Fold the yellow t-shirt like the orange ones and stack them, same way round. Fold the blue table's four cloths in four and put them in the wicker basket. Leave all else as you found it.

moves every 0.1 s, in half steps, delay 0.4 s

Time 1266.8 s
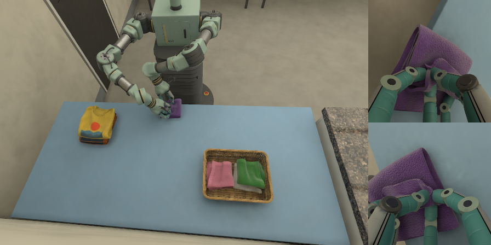C560 R455750409547588510424546454004t500493646i508506647m490508644e381680454 L460750429541583463575446462004t500506647i508492648m489495647e497668441

R499500468 L499502468
R501500470 L500504470
R500500470 L500504470
R501498474 L501504474
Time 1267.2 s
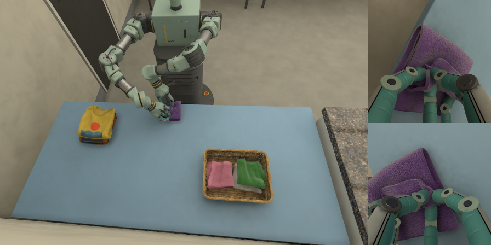C560 R455750404547588510424546454004t500493646i508506647m490508644e384681452 L459750424541583463575446462004t500507647i508492648m489495647e498669441

R500498478 L500502478
hold
hold
hold
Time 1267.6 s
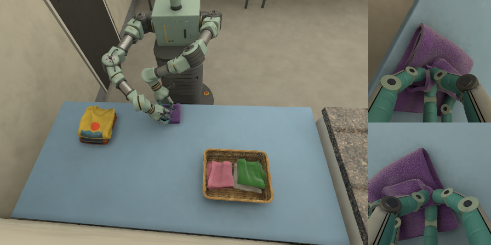C560 R454750400547588510424546454004t500493646i508506647m490508644e388682451 L459750420541583463575446462004t500507647i508492648m489495647e498669441

hold
R500496500t500531477i463477463m532479471 L500498500t500468476i463525462m536520466
R498492501t500520485i473483475m523484481 L498494501t500479484i472520474m527515477
R496488500t500499496i495495493m504495496 L496490501t500501495i495507492m507503493
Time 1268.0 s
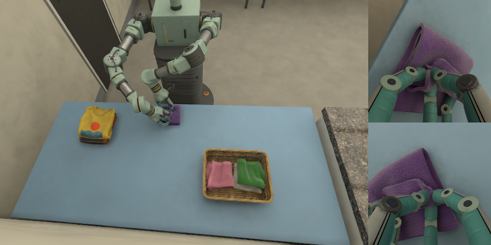C560 R454750397547588510424546454004t500493646i508506647m490508644e390682450 L459750417541583463575446462004t500507647i508492648m489495647e498670441

R494486502t500484500i512505499m489504502 L496488501t500517500i513496499m491493500
R494484502t500482501i515508500m486507503 L496486501t500519501i516493500m488490501
R495484504t500483501i516510501m485508503 L495484504t500519502i516491501m487489502
R494486502t500493501i508505501m492504502 L493486505t500508500i513493500m492494501
R492490501t500499500i502502501m498501501 L492490507t500501500i509495500m498499500
R489494500t500502500 L490494508t500497500m501501500
